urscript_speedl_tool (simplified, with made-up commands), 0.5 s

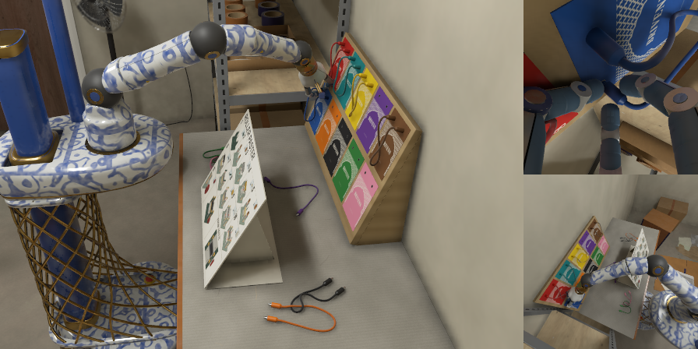R 194 785 1642, 34 73 59, -93 16 33, 19, tips 0 -16 145, 16 8 148, -16 9 148. Base. Camera 963, 0 57 82, 100 1 0

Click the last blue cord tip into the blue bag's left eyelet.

speedl(in_tool([0.000, 0.012, 0.003, 0.44, 0.02, -0.01]), a=5)
rq_move(206)
set_thumb([0.000, -0.012, 0.003])
set_index([-0.003, 0.000, -0.003])
set_middle([0.004, -0.002, -0.003])
set_base([0.000, 0.000, 0.000])
